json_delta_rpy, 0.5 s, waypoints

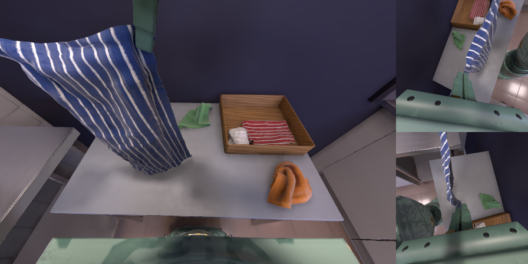R 359 70 1276, 20 36 -91, 98 -5 19, 2. L 359 304 1279, 41 -37 -83, -91 -12 -40, 1. Base. Head 0 52. Camera 153 0 1337, 62 0 -79, 0 -100 0

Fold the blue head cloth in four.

{"right": {"position": {"x": -21.1, "y": -1.5, "z": -16.7}, "grip": 0.05}, "left": {"position": {"x": -21.1, "y": 1.3, "z": -16.8}, "rotation": {"roll": 0.0, "pitch": 0.0, "yaw": 0.1}, "grip": 0.00}, "base": {"forward": 0.0, "left": -0.1, "turn_left": 0.0}, "head": {"pan": 0.1, "tilt": 0.0}}
